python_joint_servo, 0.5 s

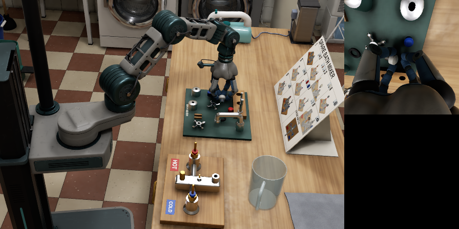R joints -22 -4 42 78 7 63 -18, 635 242 30, -1 -7 -100, 79 61 -5, 22, tips 0 -31 157, 11 0 159, 0 10 159, -33 0 157. Torso joints 579. Base. Camera 187 -1316 1221, 12 77 -63, 99 -13 3
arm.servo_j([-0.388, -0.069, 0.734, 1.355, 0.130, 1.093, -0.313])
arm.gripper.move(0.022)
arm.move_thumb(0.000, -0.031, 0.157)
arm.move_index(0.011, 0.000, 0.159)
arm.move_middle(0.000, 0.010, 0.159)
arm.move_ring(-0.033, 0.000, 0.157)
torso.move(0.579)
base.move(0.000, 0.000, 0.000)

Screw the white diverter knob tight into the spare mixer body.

arm.servo_j([-0.388, -0.069, 0.733, 1.356, 0.130, 1.092, -0.313])
arm.gripper.move(0.002)
arm.move_thumb(0.000, -0.019, 0.153)
arm.move_index(-0.006, 0.000, 0.148)
arm.move_middle(0.000, -0.008, 0.148)
arm.move_ring(-0.015, 0.000, 0.151)
